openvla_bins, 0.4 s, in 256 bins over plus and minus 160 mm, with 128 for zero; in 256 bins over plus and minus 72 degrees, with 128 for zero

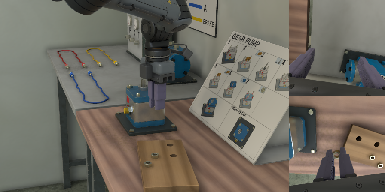R 34 21 1181, 1 95 30, 54 25 -80, 16. L 39 -226 1634, 0 95 31, -29 -29 91, 94. Base. Camera 500, 0 -95 -31

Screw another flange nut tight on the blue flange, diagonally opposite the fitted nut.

132 103 160 128 46 102 0 128 128 128 128 128 128 255 128 128 128
